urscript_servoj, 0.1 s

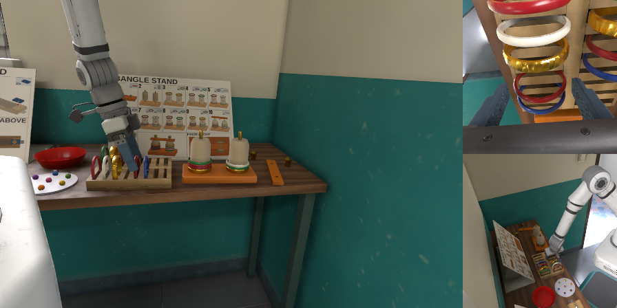R joints -53 38 121 -45 26 123, 387 322 66, 27 -16 -95, 48 88 -1, 77. Torso joints 489. Base. Camera 164 -290 302, 64 70 -32, 75 -66 7
servoj([-0.9264, 0.6688, 2.1047, -0.7792, 0.4511, 2.1438])
rq_move(76)
set_torso([0.489])
set_base([0.000, 0.000, 0.0000])

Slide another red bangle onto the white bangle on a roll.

servoj([-0.9259, 0.7064, 2.1009, -0.8342, 0.4252, 2.2029])
set_base([0.000, 0.000, -0.0001])
